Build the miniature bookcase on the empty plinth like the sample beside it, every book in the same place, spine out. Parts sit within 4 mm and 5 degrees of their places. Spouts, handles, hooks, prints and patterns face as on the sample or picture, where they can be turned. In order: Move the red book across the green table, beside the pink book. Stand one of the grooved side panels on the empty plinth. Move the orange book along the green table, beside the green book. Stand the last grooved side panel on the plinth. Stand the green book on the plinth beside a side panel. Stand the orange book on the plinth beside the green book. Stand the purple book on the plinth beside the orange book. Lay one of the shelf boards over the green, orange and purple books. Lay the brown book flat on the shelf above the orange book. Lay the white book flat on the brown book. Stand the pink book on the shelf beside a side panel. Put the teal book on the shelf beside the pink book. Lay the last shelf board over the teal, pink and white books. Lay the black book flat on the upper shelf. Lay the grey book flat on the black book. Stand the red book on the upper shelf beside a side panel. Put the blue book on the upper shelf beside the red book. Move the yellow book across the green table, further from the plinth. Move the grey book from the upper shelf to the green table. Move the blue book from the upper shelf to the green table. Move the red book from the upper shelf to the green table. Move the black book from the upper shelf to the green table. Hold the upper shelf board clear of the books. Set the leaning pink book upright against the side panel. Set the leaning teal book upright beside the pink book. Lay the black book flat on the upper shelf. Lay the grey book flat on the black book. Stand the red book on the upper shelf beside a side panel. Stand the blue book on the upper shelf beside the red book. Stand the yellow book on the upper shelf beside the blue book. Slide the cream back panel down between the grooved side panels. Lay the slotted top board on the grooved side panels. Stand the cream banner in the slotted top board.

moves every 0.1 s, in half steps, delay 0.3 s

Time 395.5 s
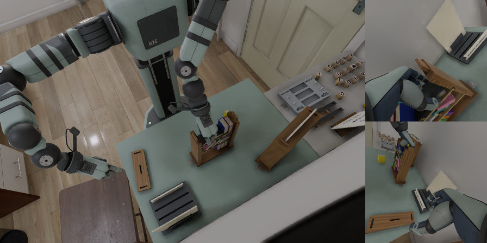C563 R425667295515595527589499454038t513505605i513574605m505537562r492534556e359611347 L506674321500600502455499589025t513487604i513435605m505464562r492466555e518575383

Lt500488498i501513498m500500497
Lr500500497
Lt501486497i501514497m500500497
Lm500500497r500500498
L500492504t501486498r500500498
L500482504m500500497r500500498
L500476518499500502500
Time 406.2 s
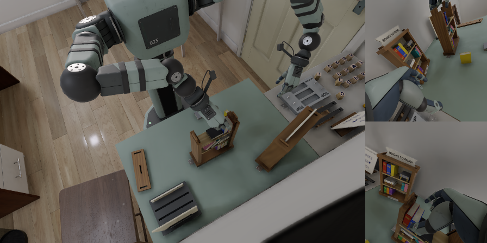C563 R522661331539590520547499412038t513505605i513574605m505537562r492534556e430594326 L586687379470595503513501599038t512496605i512427605m506464562r492466555e571590411

R496528503
R495526504
R496520503e503522495
hold
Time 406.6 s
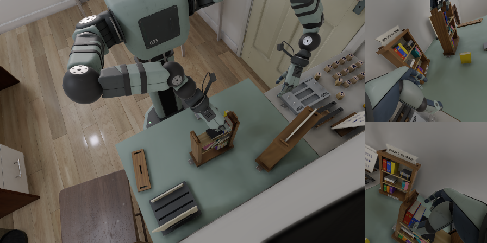C563 R522665331539590520547500412038t513505605i513574605m505537562r492534556e431595325 L586687379470595503513501599038t512496605i512427605m506464562r492466555e571590411

R497502501
hold
hold
Rt500502500i500498500
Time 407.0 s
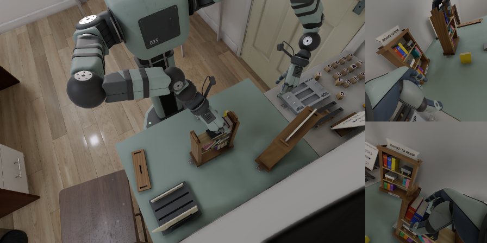C563 R522669331539590520547500412038t513505605i513574605m505537562r492534556e431599325 L586687379470595503513501599038t512496605i512427605m506464562r492466555e572590411

Rt500504500i500495500
hold
Rt500504500i500495500
Rt500503500i500495500
Rt500503500i500495500
Rt500504500i500495500
Rt500504500i500495500
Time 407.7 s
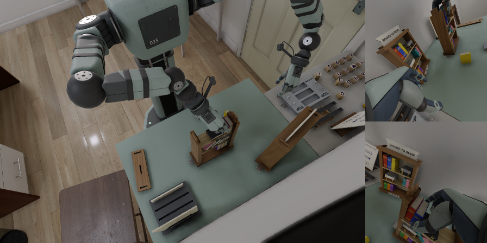C563 R522669331539590520547500411032t513508605i513569605m505537562r492534556e431599325 L586687379470595503513501599038t512496605i512427605m506464562r492466555e572590411

Rt500504500i500495500
Rt500501500i500498500
Rt500507499i500493499m500499499r500500499
Rt501512498i501489497m500500497r500500497
Rt501513498i501487497
Rt501514498i502486497m500500497
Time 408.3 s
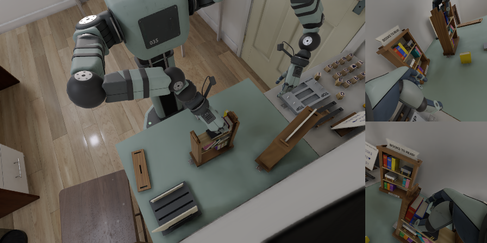C563 R522669331539590520547500411025t513512605i513563606m505537562r492534555e431599325 L586687379470595503513501599038t512496605i512427605m506464562r492466555e572590411

R496494503m500500497r500500498
R496484503r500500498
R489468503502498501500m500500497r500500498
R474450511505494503500
R456434520510492503500m500500498r500500498
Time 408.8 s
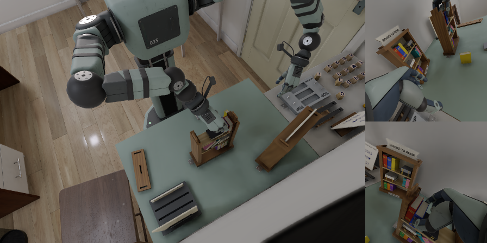C563 R522669331539590520547500411024t513513604i513562605m505537558r492534552e431599325 L586687379470595503513501599038t512496605i512427605m506464562r492466555e572590411

R439422527515488506500m500500498
R427418532519486507500
R420420533518484509500m500501498r500501498e417470513
R422430530516484508500e417484513
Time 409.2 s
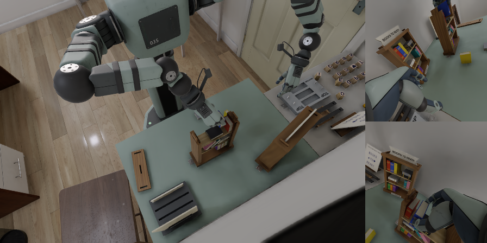C563 R518661333537590524549503413024t513513605i513561605m505537556r492534551e425592325 L586687379470595503513501599038t512496605i512427605m506464562r492466555e572590411

R427458519513486505500
R433490508508488502500
R438526498500492500500r500501499
R447560484493494496500
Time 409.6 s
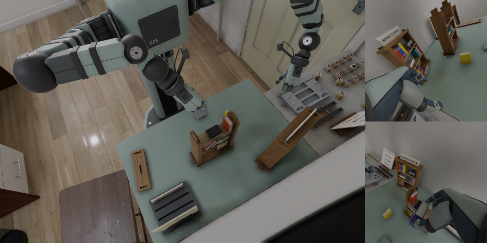C563 R500642341528587540558518421024t513513605i513561605m505538553r492535548e407585328 L586687379470595503513501599038t512496605i512427605m506464562r492466555e572590411

R457588474488496494500
R465604468486498493500
R470610471484500492500
R470614476485504490500e458590503
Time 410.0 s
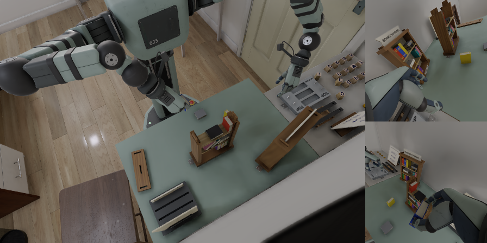C563 R488644341525587543563519425024t513513605i513561605m505538553r492535547e392591329 L586687379470595503513501599038t512496605i512427605m506464562r492466555e571591411

R463614484487506491500
R456608498488508494500
R446602517489510495500
R441588537493514496500
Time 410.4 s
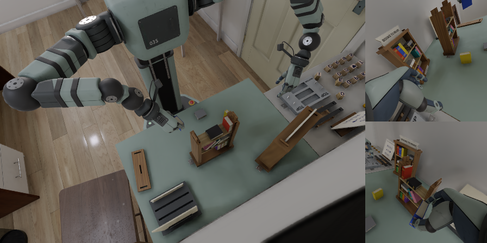C563 R481671333531589533564505423024t513513605i513561605m505538553r492536547e383608329 L586687379470595503513501599038t512496605i512427605m506464562r492466555e572590411

R435572557498518499500
R439558563502518501500
R450550553502516501500
R466546536502512501500
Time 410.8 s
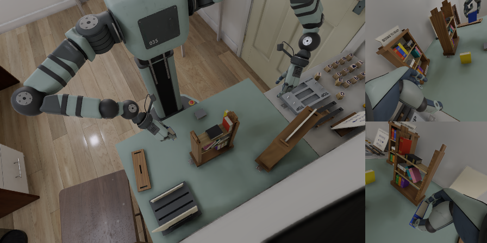C563 R470694335537590523558498418024t513513605i513561605m505538553r492536547e372623336 L586687379470595503513501599038t512496605i512427605m506464562r492466555e572590411

R483536516
R497524501499502497500
hold
hold
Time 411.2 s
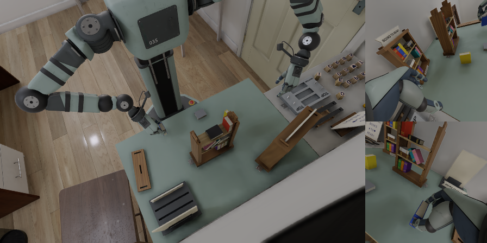C563 R459705346538590520548500412024t513513605i513561605m505538553r492536547e365631343 L586687379470595503513501599038t512496605i512427605m506464562r492466555e572591411

R499498502500500500500
hold
R499498502
hold
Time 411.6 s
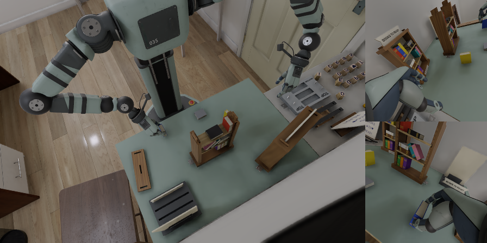C563 R458709346539590520547499411024t513513605i513561605m505538553r492536547e366634342 L586687379470595503513501599038t512496605i512427605m506464562r492466555e572591411

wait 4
R501500503
hold
hold
R499502502
R500506500
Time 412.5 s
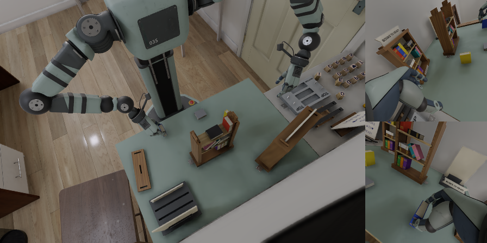C563 R458709346539590520546499411024t513513605i513561605m505538553r492536547e366633342 L586687379470595503513501599038t512496605i512427605m506464562r492466555e572591411

R500508500
R500510500t502515498r500501500
R500510500501502503500
R500506500e502506501
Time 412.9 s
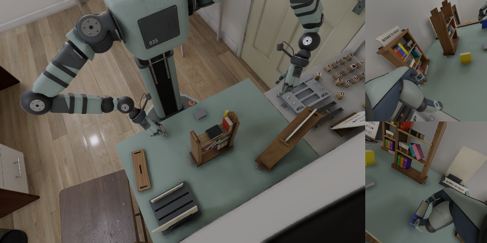C563 R458710346539590520546499411024t513513605i513561605m505538553r492536547e367634342 L586687379470595503513501599038t512496605i512427605m506464562r492466555e572591411

R500502500e498506504
Re500502500
hold
hold
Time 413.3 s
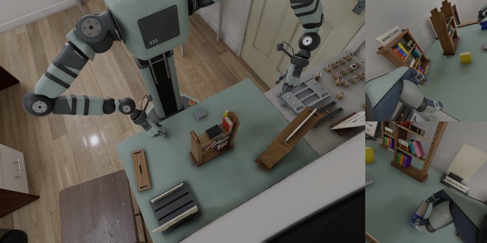C563 R459712346538590520546500411024t513513605i513562605m505538553r492537547e368635342 L586687379470595503513501599038t512496605i512427605m506464562r492466555e572590411

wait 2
Rt500507499i500493499
Rt499500500i500499500
Rt500499500i500501500
hold
Rt500499500i500501500
Ri500501500
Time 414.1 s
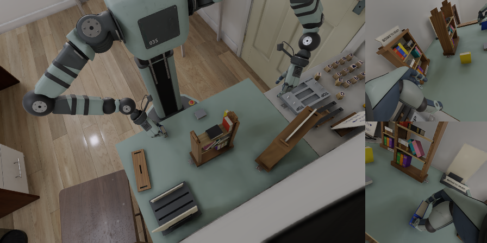C563 R459712346538590520546500411025t514513605i513562605m505538553r492537547e368635342 L586687379470595503513501599038t512496605i512427605m506464562r492466555e572591411

Rt500495500i500505500
Rt500493500i500509500m500499504r500499504
Rt499494500m500498506
Rt499497500i499506500m500498506r500499504
Rm500500505r500499504
Rm500501504r500499504
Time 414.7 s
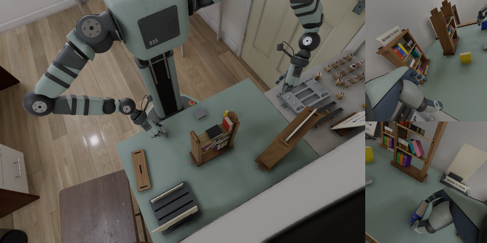C563 R459712345538590520546500411035t514506605i513570605m505537555r492536549e368635342 L586687379470595503513501599038t512496605i512427605m506464562r492466555e572591411

R499492502r500499504
R499482502
R503470499
R514460494
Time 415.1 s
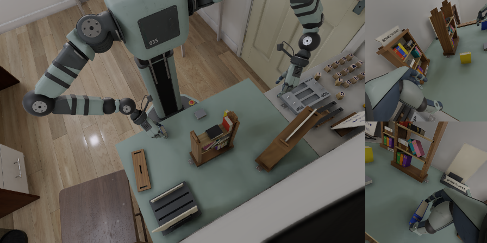C563 R459712346538590520546500411038t513504605i512574605m505537561r492535554e368636342 L586687379470595503513501599038t512496605i512427605m506464562r492466555e572591411

R533448488498498499500
R556436479497496501500
R571428476496496503500
R580422476495496504500
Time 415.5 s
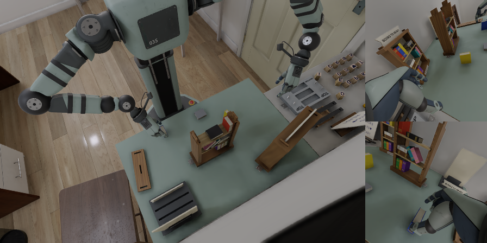C563 R461705344538590520546500411038t513504605i512574605m505537562r492534555e367632341 L586687379470595503513501599038t512496605i512427605m506464562r492466555e572591411

R582424484495496506500
R586426490494498508500e658410451
R591428493494500508500e653408477
R594430492495500509500e644414500 L498498504
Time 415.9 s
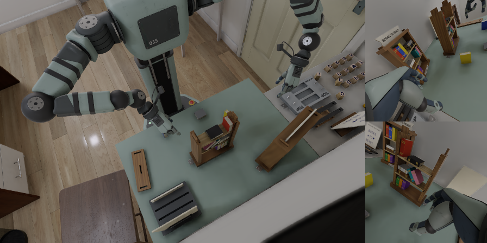C563 R478688339536591518549498413038t513504605i512574605m505537562r492534555e383621328 L586687379470595504513500599038t512496605i512427605m506464562r492466555e572591411

R592434491496502512500e621426517
R594434487495504513500e608438526
R592438487494504512500
R590442487495502511500
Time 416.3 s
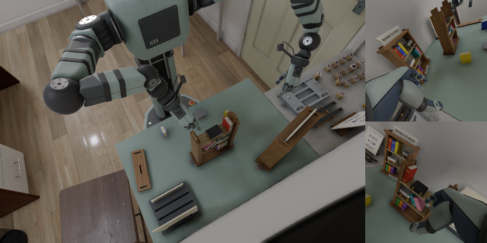C563 R499673337530594515550498414038t513504605i512574605m505537562r492534555e416601322 L586687379470595503513501599038t512496605i512427605m506464562r492466555e572590411

R578456488495502509500
R562476489496502507500
R539496493498502504500
R515512497
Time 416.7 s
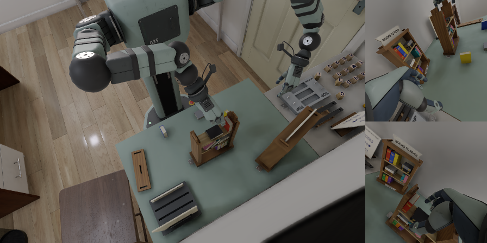C563 R517661334522597511548499413038t513504605i512574605m505537562r492534555e438589329 L586687379470595503513501599038t512496605i512427605m506464562r492466555e572590411

R503514499500500500500
R497508501
hold
hold
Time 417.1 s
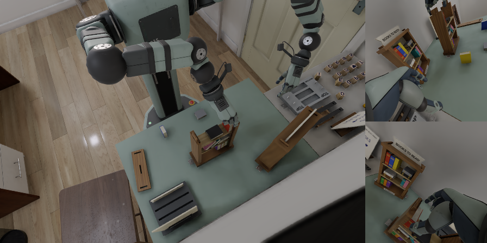C563 R527660333518598510547500412038t513504605i512574605m505537562r492534555e447588334 L586687379470595503513501599038t512496605i512427605m506464562r492466555e571590411

R497498501
hold
hold
hold
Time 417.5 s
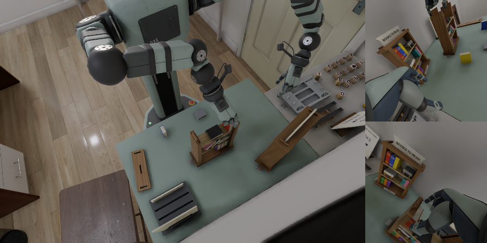C563 R527661333518598510547500412038t513504605i512574605m505537562r492534555e447589334 L586687379470595503513501599038t512496605i512427605m506464562r492466555e572590411

hold
hold
R495498502
hold
R496498500
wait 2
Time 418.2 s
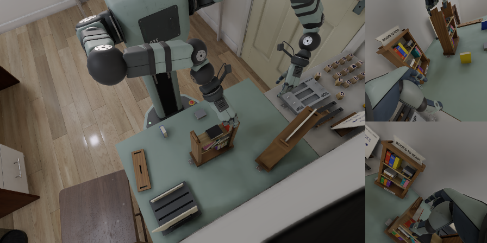C563 R526661333518598510547500412038t513504605i512574605m505537562r492534555e447589334 L586687379470595503513501599038t512496605i512427605m506464562r492466555e572590411

R497506501
R497514501
R497524501
R497528501
R496526503e504524493
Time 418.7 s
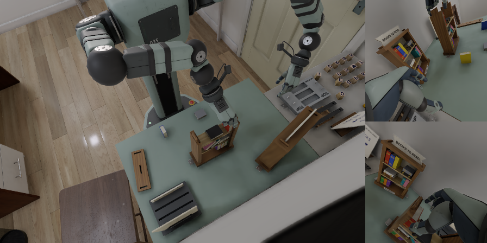C563 R526661332518598510547500412038t513504605i512574605m505537562r492534555e447589333 L586687379470595503513501599038t512496605i512427605m506464562r492466555e572590411

R495518502
R496508500
hold
hold
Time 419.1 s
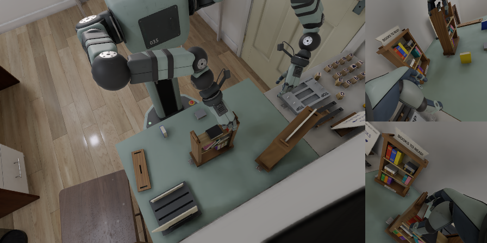C563 R526667333518598510547500412038t513504605i512574605m505537562r492534555e448593333 L586687379470595503513501599038t512496605i512427605m506464562r492466555e572590411

hold
Rt500502500i500497500
Rt500503500i500496500
Rt500503500i500496500
Rt500503500i500496500
Rt500503500i500495500
Rt500503500i500495500
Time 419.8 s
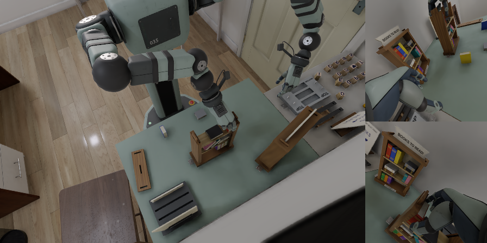C563 R526668332518598510547500412037t513505605i512572605m505537562r492534555e448594332 L586687379470595503513501599038t512496605i512427605m506464562r492466555e572590411

Rt500503500i500495500
Rt500504500i500495500
Rt500504500i500494500
Rt500504500i500494500
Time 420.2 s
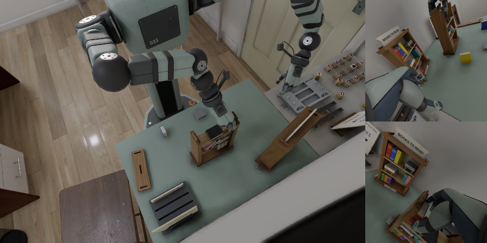C563 R526668332518598510547500412030t513509605i512566605m505537562r492534555e448594332 L586687379470595503513501599038t512496605i512427605m506464562r492466555e572590411

Rt500503499i501496499
Rt500508499i501492498m500500499r500500498
Rt501513498i502488497m500500497
Rt501514498r500500498
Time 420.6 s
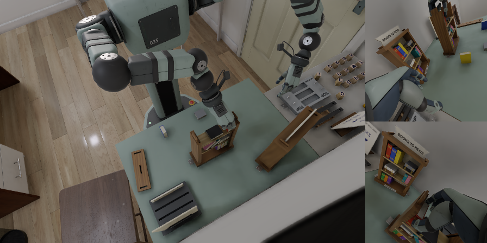C563 R526668332518598510547500412026t513511605i512562606m505537562r492534555e448594332 L586687379470595503513501599038t512496605i512427605m506464562r492466555e572590411

Rt501515498i501487497m500500497r500500498
Rt501514498m500500497r500500498
R496492503r500500498
R495482502m500500497r500500498
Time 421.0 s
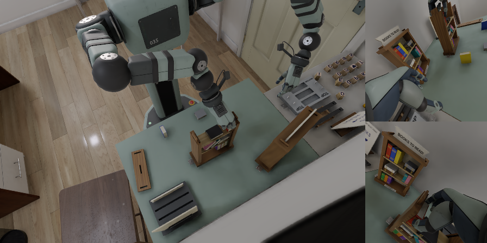C563 R526668332518598510547500412024t513512604i513561605m505537560r492534554e448594332 L586687379470595503513501599038t512496605i512427605m506464562r492466555e572590411

R482470504501498498500
R460460509504496500500m500500498r500500498
R431462512506494501500m500500498r500500498
R402472515506492501500
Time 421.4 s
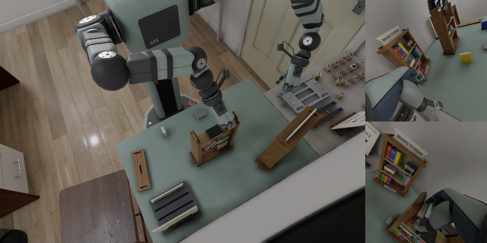C563 R526666333518598510547500412024t513512604i512561605m505537556r492534551e448593332 L586687379470595503513501599038t512496605i512427605m506464562r492466555e572590411

R389494519504492500500m500501498r500501498e403500475
R386522520e414516479
R395552511497500501500e431528481
R411574497495504502500e447552477
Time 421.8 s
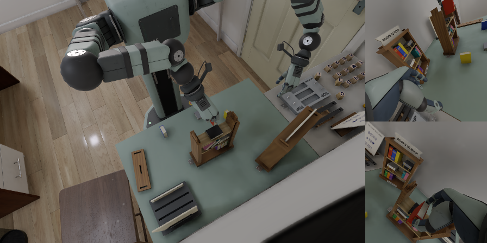C563 R509659335518597514552503415024t513512604i512561605m505537554r492534549e434587329 L586687379470595503513501599038t512496605i512427605m506464562r492466555e572590411

R425590484497504501500r500501499e444572478
R438598473497504501500e435584482
R445602467498506499500e426594491
R450604466498506499500e419598501
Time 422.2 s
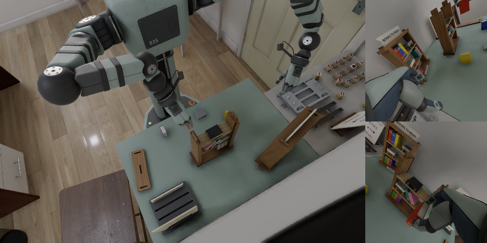C563 R488672336518598512551501414025t513512604i512561605m505538553r492535548e418594324 L586687379470595503513501599038t512496605i512427605m506464562r492466555e572590411

R459596466498504499500e425582511
R467586467498504499500
R480566474
R494542486498500499500
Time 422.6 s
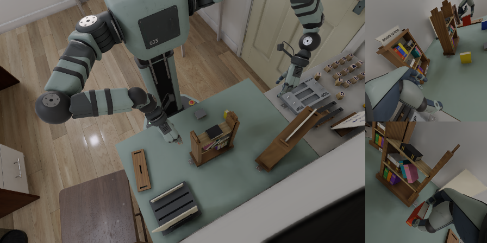C563 R477695328518598510548500412025t513512604i512561605m505538553r492536547e402613322 L586687379470595503513501599038t512496605i512427605m506464562r492466555e572590411

R502522492
R501508498
hold
hold
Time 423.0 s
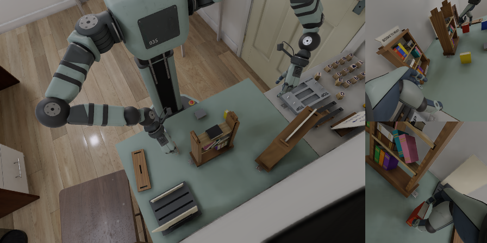C563 R473708323518598509546499411025t513512604i512561605m505538553r492536547e394623325 L586687379470595503513501599038t512496605i512427605m506464562r492466555e572590411

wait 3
R500498500
R502498501
hold
hold
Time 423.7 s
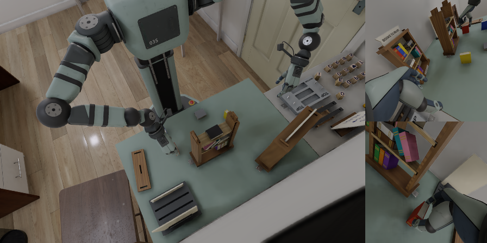C563 R474708323519598509546499411025t513512604i512561605m505538553r492536547e394624325 L586687379470595503513501599038t512496605i512427605m506464562r492466555e572590411

hold
R499504502t499514498
R500508500501498498500
R499510497
R499510497
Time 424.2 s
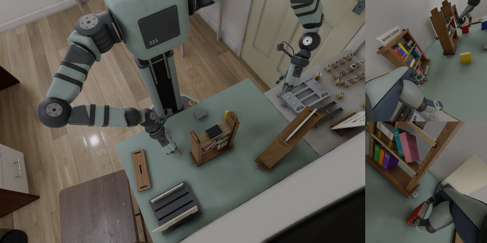C563 R474708323519598509547499411025t513512604i512561605m505538553r492536547e394624325 L586687379470595503513501599038t512496605i512427605m506464562r492466555e572590411

R498506499500498500500
hold
Rt502514498
hold
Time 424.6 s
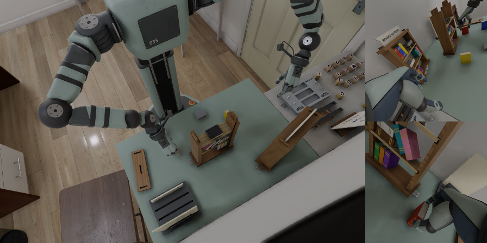C563 R474710322519598510547499412024t511512604i512561605m505538553r492536547e394625325 L586687379470595503513501599038t512496605i512427605m506464562r492466555e572590411

hold
hold
R498500504
hold
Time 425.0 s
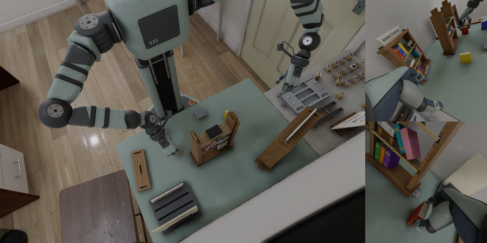C563 R474711322519598510548499412024t512512604i512561605m505538553r492536547e394625325 L586687379470595503513501599038t512496605i512427605m506464562r492466555e572590411

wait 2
Rt501507499i501493499
R497502501t500499500i500499500
Ri500501500
hold
Rt500499500i500501500
Ri500501500
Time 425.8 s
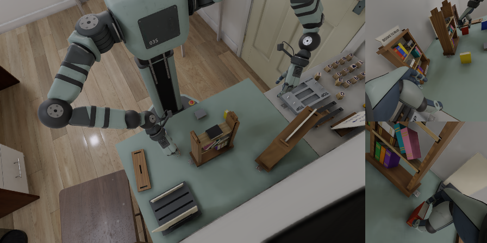C563 R474711322519598510548499412025t512512604i512562605m505538553r492536547e394625325 L586687379470595503513501599038t512496605i512427605m506464562r492466555e572590411

Rt500495500i500505500
R499498502t500493500i500511500m500499504r500499504
Rm500500505r500497505
Rt501498500i501506500m500500505r500498506
Rm500500505r500499505
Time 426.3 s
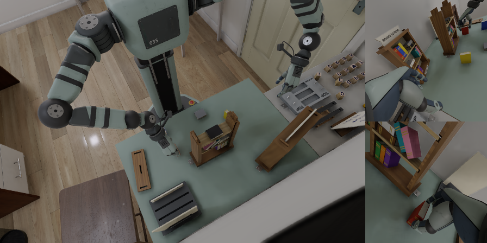C563 R474711322519598510548500412029t512510604i512564605m505538553r492536547e394625325 L586687379470595503513501599038t512496605i512427605m506464562r492466555e572590411

Rm500499504
Rm500499504r500500502 Le503498508
Rr500500501 Le510490530
Rr500500501 Le516484551
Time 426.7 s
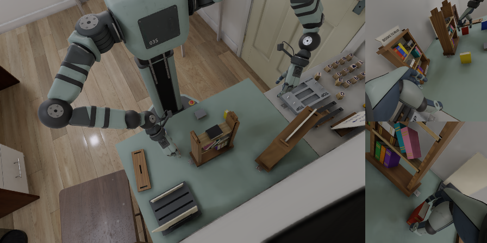C563 R474711322519598510548499412038t512505604i512574605m505538558r492534553e394625325 L586687379470595503513501599038t512496605i512427605m506464562r492466555e572590411

Le517486558
Le516492556
L499498502e516496557
Le514500556
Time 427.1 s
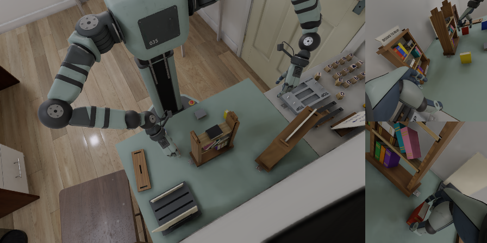C563 R474711322519598510548499412038t513505604i513574605m505537562r492534555e394625325 L586687379470595503513501599038t512496605i512427605m506464562r492466555e574588417

L500498500e513506554
Le513512554
L499496502e511516553
R497490501 L492492498501498498500e505508534
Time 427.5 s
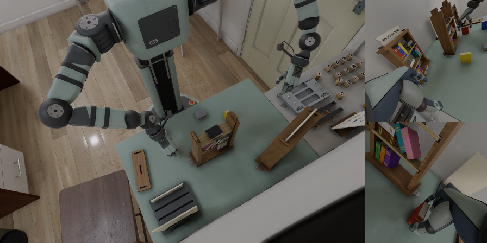C563 R474711322519598510548499412038t513505604i513574605m505537562r492534555e394625325 L586687379470595503513501599038t512496605i512427605m506464562r492466555e577587430

R497478501 L482486491499496497500
R486470493501496498500 L464472477497494496500
R470468484503492499500 L447458464497490496500
R445466472503482499500 L429444450496486495500
